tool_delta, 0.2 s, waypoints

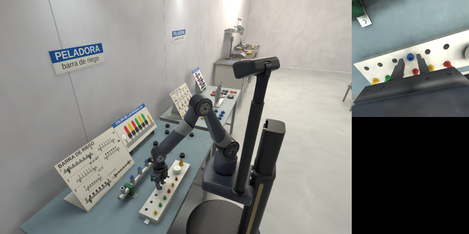R -98 867 790, 0 100 -1, 43 1 90, 35. Base. Camera 925, 0 47 88, 100 1 0

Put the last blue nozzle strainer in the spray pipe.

R500501513
